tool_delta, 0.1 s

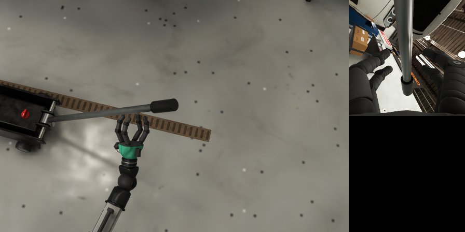R -52 1541 562, 8 -49 87, -74 -62 -28, 59, tips 18 -38 147, 18 37 147, -18 37 147, -18 -38 147. Camera 2126, 6 93 35, 100 -7 0

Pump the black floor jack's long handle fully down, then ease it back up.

R498499536488498502495t500504500i500496500m500496500r500504500
